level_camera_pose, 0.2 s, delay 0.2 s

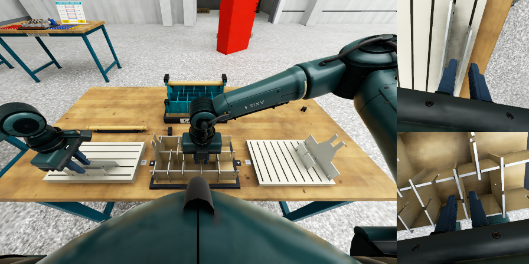R 10 416 244, 0 100 0, 100 0 0, 20. L -381 410 218, 0 100 0, 0 0 -100, 20. Base. Head 0 48. Camera 508, 0 74 67, 100 0 0
R502604311500600500600500500020 L405602304500600500500500400020 B500500500 E500500

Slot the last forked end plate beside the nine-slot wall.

R516592312500600500600500501018
